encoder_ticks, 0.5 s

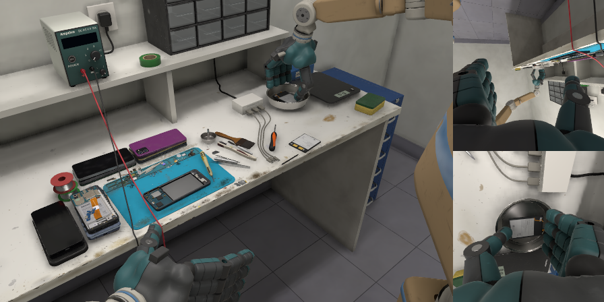R joints -9 77 65 79 -64 18, 331 -808 830, 15 -15 -98, 70 -68 21, 70, tips 0 -50 180, 43 46 183, 14 46 183, -14 46 183, -43 46 183. L joints 29 1 66 70 -99 171, 481 -50 837, -26 -88 -40, 93 -33 12, 156, tips 0 97 180, 43 -93 183, 14 -93 183, -14 -93 183, -43 -93 183. Torso joints 517. Camera 331 393 1398, 15 -80 -58, -99 -17 -2
1941,2927,2789,2944,1325,2249,70,0,-50,180,43,46,183,14,46,183,-14,46,183,-43,46,183,2377,2060,2803,2839,922,3998,156,0,97,180,43,-93,183,14,-93,183,-14,-93,183,-43,-93,183,517

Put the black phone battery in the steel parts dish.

1890,3006,2945,2972,1316,2398,70,0,-49,180,43,46,184,14,47,184,-14,46,183,-43,46,184,2377,2060,2802,2838,922,3998,156,0,96,181,43,-93,183,14,-93,183,-14,-93,183,-43,-93,183,517
